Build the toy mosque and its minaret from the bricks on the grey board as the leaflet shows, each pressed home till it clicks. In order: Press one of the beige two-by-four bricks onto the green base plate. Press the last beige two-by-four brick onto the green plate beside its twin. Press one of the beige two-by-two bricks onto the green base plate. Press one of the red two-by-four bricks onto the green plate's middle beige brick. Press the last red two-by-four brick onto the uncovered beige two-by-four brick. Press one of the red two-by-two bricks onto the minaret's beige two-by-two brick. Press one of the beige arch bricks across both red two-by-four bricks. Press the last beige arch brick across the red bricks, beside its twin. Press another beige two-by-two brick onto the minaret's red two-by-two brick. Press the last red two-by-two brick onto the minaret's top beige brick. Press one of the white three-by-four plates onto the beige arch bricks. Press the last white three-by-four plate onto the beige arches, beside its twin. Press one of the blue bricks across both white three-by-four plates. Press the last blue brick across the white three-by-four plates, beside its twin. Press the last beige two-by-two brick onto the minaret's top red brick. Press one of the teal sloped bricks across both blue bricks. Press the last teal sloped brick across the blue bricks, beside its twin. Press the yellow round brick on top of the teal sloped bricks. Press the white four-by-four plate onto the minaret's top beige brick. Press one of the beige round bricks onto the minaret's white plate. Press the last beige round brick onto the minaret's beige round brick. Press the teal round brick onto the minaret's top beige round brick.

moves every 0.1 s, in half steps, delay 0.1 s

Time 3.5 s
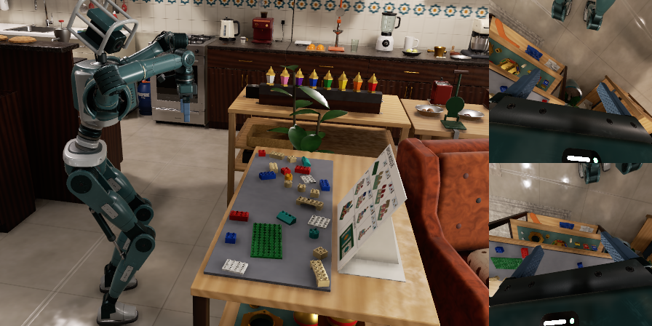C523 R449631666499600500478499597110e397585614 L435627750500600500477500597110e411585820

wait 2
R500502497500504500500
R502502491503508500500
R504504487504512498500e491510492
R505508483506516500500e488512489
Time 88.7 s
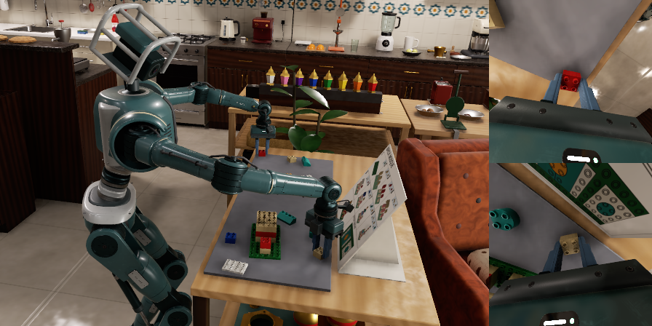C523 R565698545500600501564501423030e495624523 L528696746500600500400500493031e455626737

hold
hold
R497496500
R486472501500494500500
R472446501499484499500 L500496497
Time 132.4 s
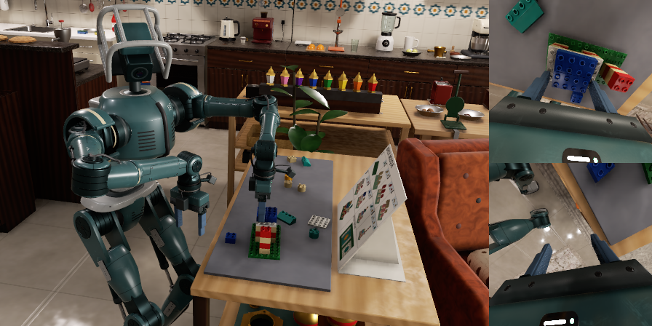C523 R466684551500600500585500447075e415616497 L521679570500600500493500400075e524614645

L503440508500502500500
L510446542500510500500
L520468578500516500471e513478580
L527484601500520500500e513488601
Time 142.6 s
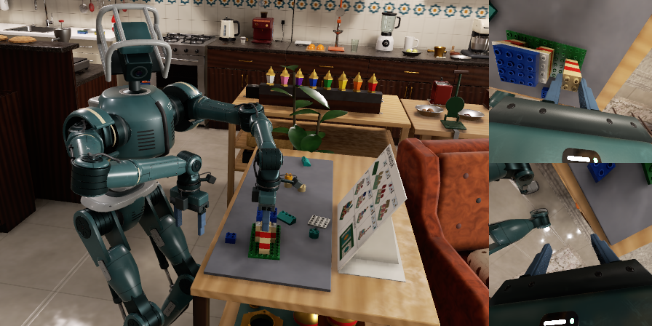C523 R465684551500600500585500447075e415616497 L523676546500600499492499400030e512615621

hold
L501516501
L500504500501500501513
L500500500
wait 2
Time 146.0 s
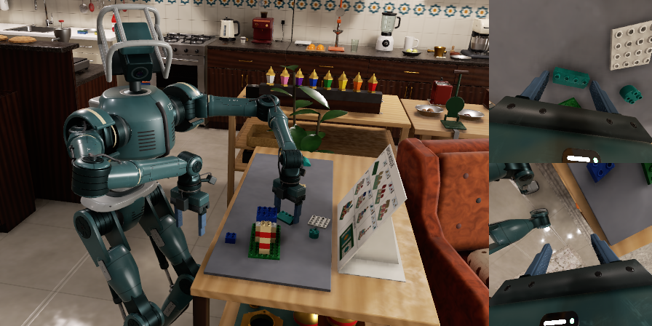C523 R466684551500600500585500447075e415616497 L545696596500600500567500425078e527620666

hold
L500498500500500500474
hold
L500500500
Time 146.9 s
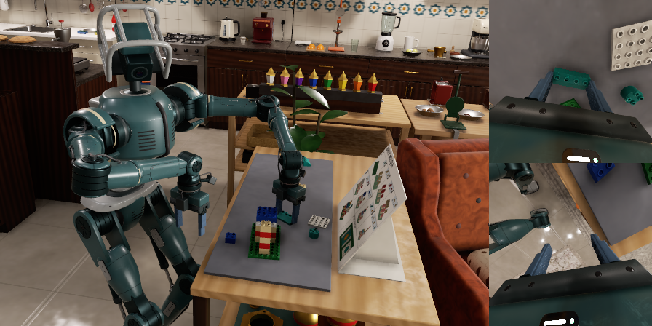C523 R466684551500600500585500447075e415616497 L545696596500600500567500425062e527620666

L497440494500516500500
L494430492500526500500
L491438489500534500500
L490450488500538500500
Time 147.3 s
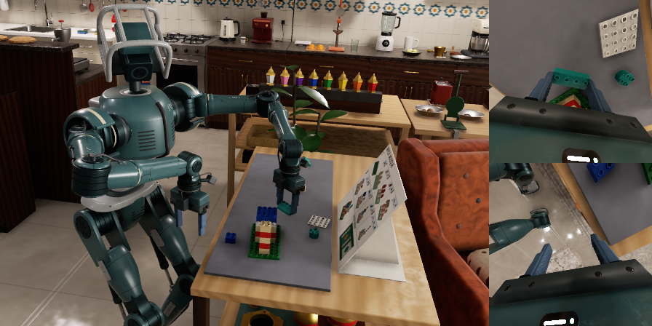C523 R466684551500600500585500447075e415616497 L544685595500600500556500417062e527616667

L488462486500538500500
L490466488500538500500
L490472488500538500500
L490476488500538500500
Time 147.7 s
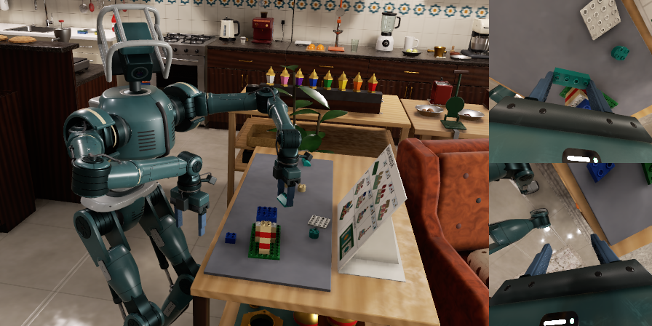C523 R466684551500600500585500447075e415616497 L541676592500600500530500405062e527612666

L490476488500538500500e498484487
L490478488500538500500
L490482488499538501500
L490484488499538501500
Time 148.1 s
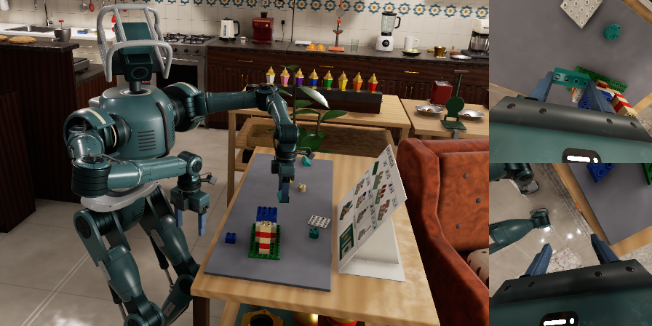C523 R466684551500600500585500447075e415616497 L539671590500600500502500400062e526609664

L490484488500538500500
L490484488500538500500
L490486488500538500500
L490488488500538500500
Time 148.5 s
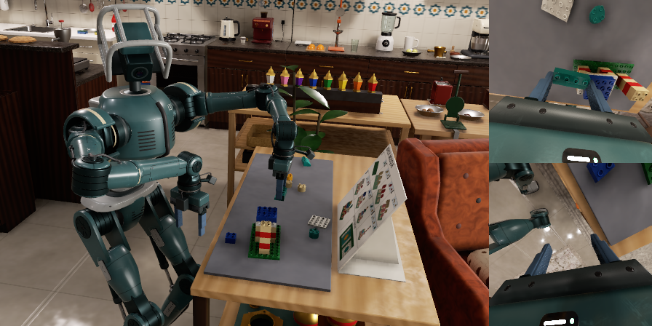C523 R466684551500600500585500447075e415616497 L537668587499600500473500404062e526609662

L490490488500536500500
L490490488500538500500
L490490488500538500500
L490492488500538500500
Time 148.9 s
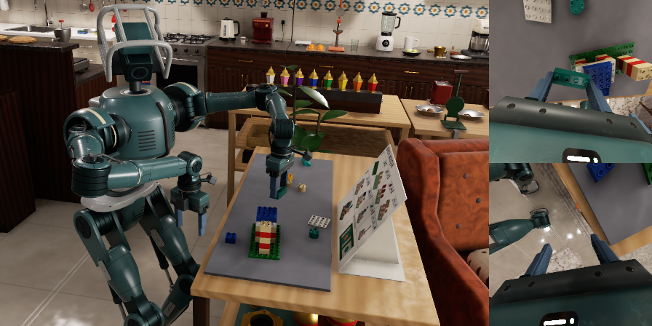C523 R466684551500600500585500447075e415616497 L534666584500600500447500415062e526608659

L490494488500538500500
L490494488500538500500
L490494488500536500500
L490496488499536501500
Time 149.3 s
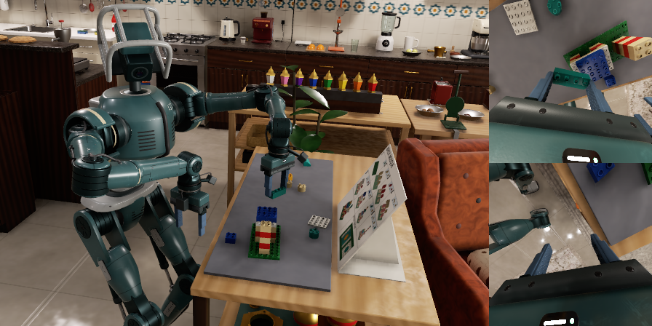C523 R466684551500600500585500447075e415616497 L532664582500600500426500433062e526608657

L488498489499538501500
L488498489500538500500
L490500488499538499500
L490502488499538499500
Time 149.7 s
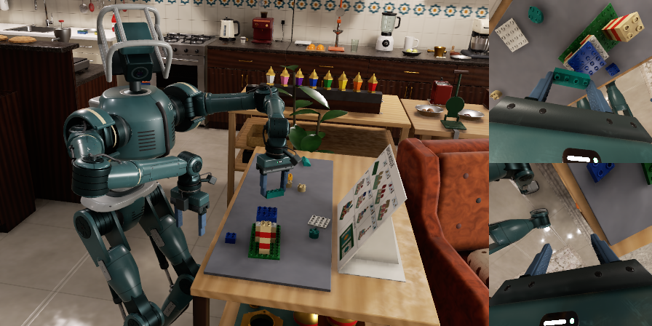C523 R466684551500600500585500447075e415616497 L530664579500600500410500456062e525608655

L490502488500538500500
L490504488500538500500
L488508486500538500500
L488514489500536500500e498502487
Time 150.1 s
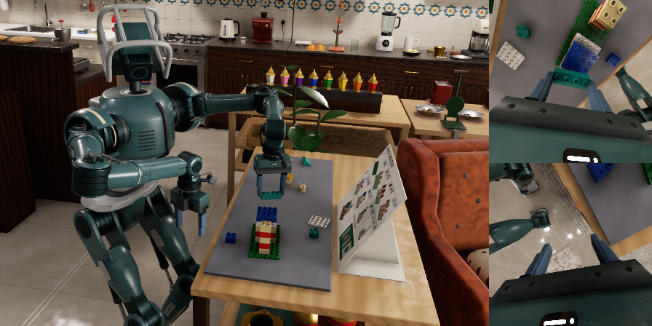C523 R466684551500600500585500447075e415616497 L528665577500600500401500484062e525609652

L491518489500534500500
L493524490500526500500
L494528495500518500500
L497518497
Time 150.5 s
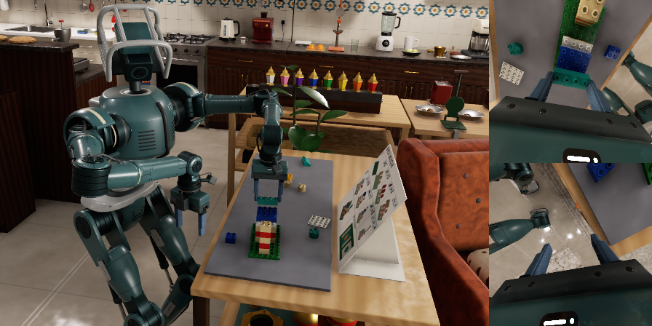C523 R466684551500600500585500447075e415616497 L526669574500600500400500506062e525611650

hold
L500500500500500500500
hold
L501502501
L501514499499500501500
L503522497
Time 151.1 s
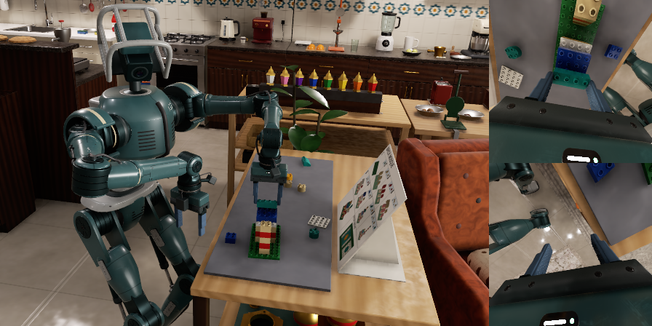C523 R466684551500600500585500447075e415616497 L525671574500600500400500508062e525612649

L506518500499500499500
L506506503
L502504504
L496502504
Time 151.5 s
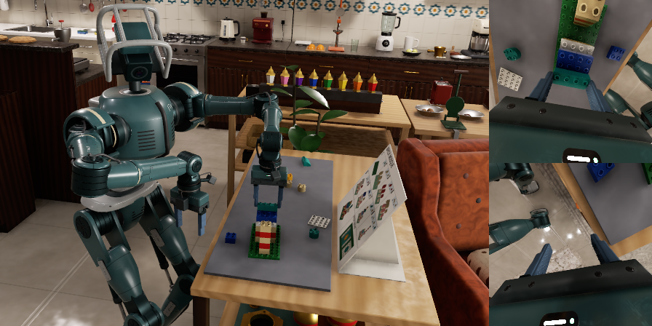C523 R465684551500600500585500447075e415616497 L526673574501600499400501509062e525613650

L496502502
L500506497
L500524497
L500542497
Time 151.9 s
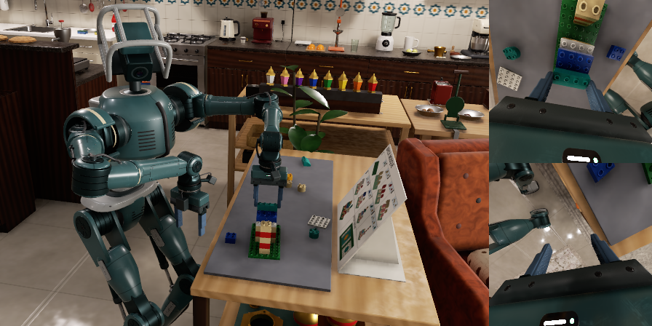C523 R466684551500600500585500447075e415616497 L526673574500600499400500508062e525613650

L500546500
hold
hold
hold
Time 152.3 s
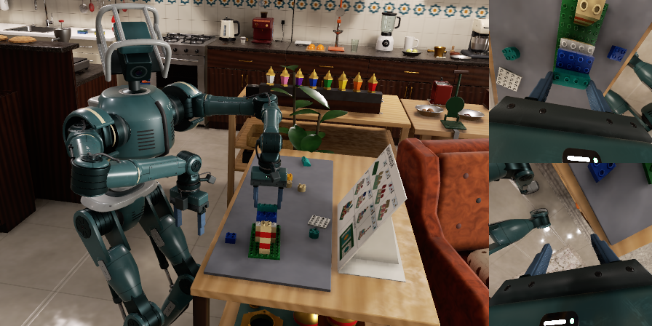C523 R465684551500600500585500447075e415616497 L526674574501600499400501508062e525614650

L500520500
L500504500500502503513
L500500500
hold
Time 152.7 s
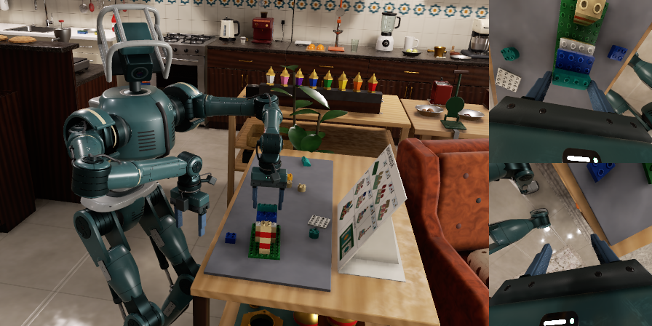C523 R466684551500600500585500447075e415616497 L526675574500600499400500509073e525614650

hold
L500492500
L501466501500498500500
L505440510501496499500
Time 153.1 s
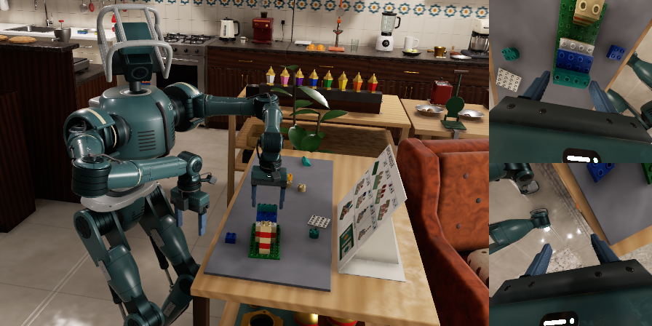C523 R466684551500600500585500447075e415616497 L526673574500600499400500509075e525614650

L516452545501486499500
L529482584500472500503
L537500607500466503500
L537504607501466501500e500498603
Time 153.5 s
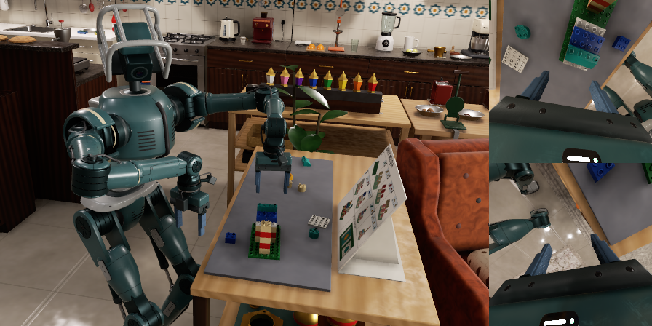C523 R466684551500600500585500447075e415616497 L530665587500600499400500495078e526610660

L536504606501466501500e493498599
L536506606500466500500e487506600
L537506607500466500500e481510597
L537508607501466501500e475510592
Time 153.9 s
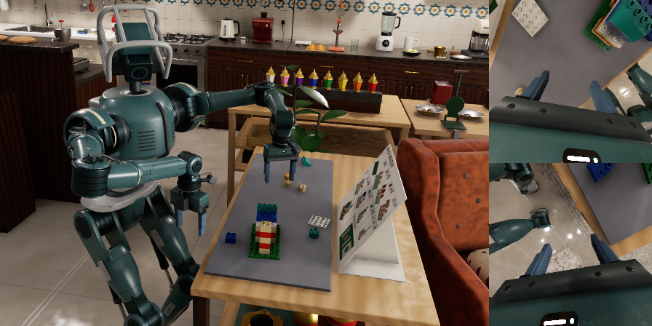C523 R466684551500600500585500447075e414616497 L538666610500600499405500470078e525610682

L537508605503466500500e471510585
L538510606503464500500e465512585
L537508605500466500500e463512575
L537510607500466500500
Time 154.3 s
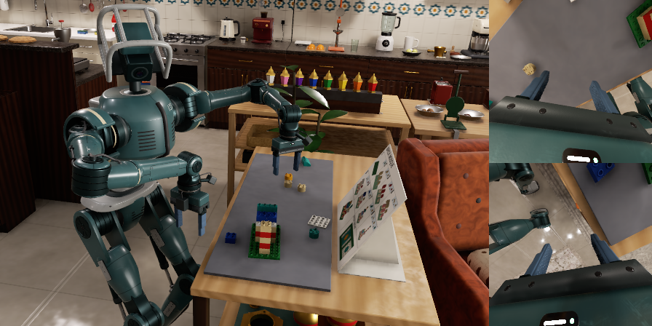C523 R466684551500600500585500447075e415616497 L546668632500600499416499446078e519613701

L537510607501466499500
L538512606503466500500
L538512603501466501500
L538512606501466501500
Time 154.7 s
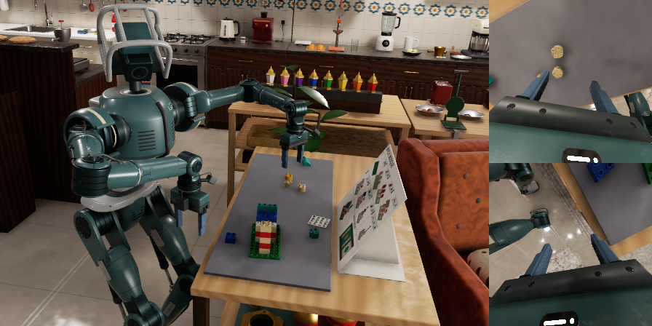C523 R466684551500600500585500447075e415616497 L554670655500600499432499427078e510616715

L536512606501466499500
L537514605501466499500
L537516605500466500500
L537518605500466500500
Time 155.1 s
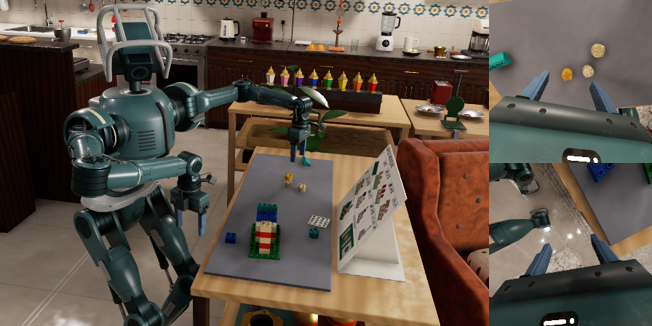C523 R466684551500600500585500447075e415616497 L562673678500600499453499412078e502619724

L537518607501466499500
L537520605501466499500
L537522602503466500500
L537526602501468501500
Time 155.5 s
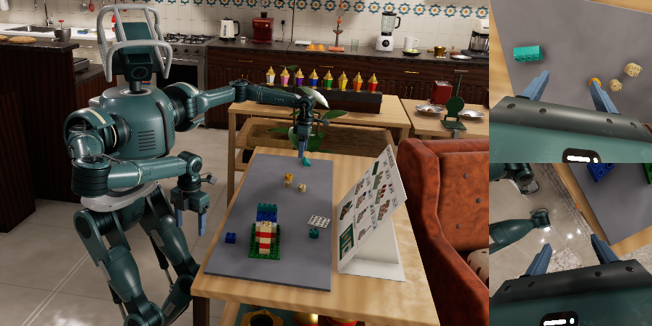C523 R466684551500600500585500447075e415616497 L569677701500600499477499403078e499620727

L535532598500470500500
L532536589501470499500
L524538568501478499500
L514536540501488499500
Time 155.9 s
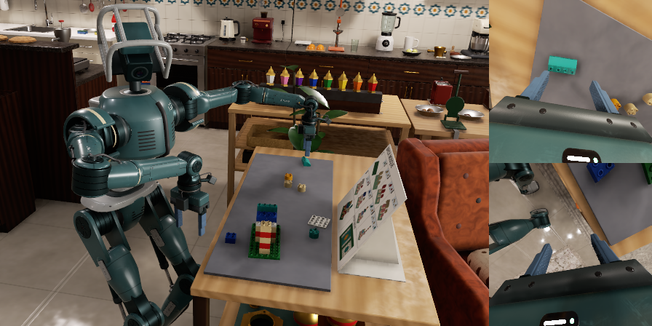C523 R466684551500600500585500447075e415616497 L576684721499600499499499400078e501621725

L506522517501494499500
hold
L501500499
hold
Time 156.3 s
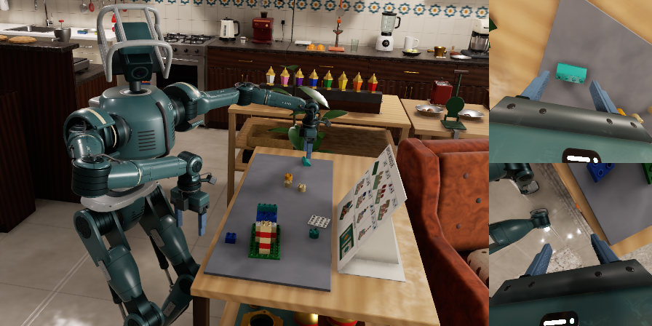C523 R466684551500600500585500447075e415616497 L578688725500600500503500400078e503622723

L500504500
L500520497
L498538496500498500500
L498542496
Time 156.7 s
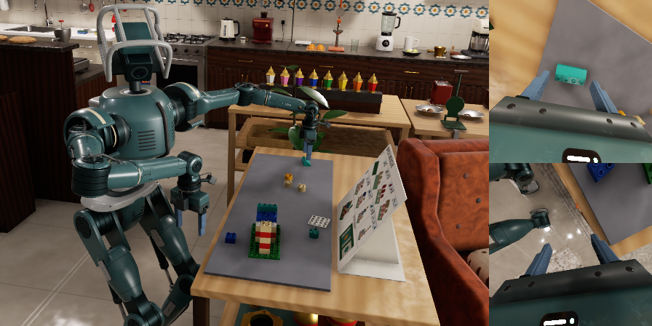C523 R466684551500600500585500447075e415616497 L578691724500600500503500400078e503622722

L500534500
L500518500
hold
hold
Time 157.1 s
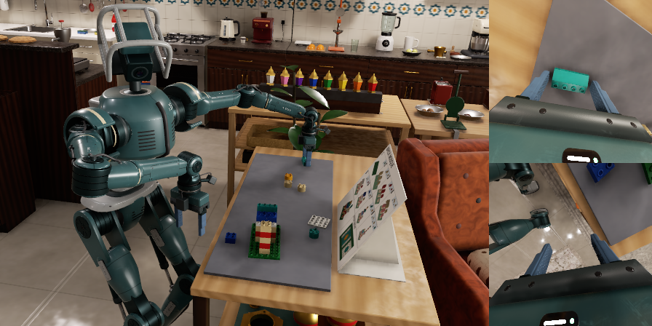C523 R466684551500600500585500447075e415616497 L578697724500600500504500400078e505624721

L500500500500500500474
hold
hold
hold
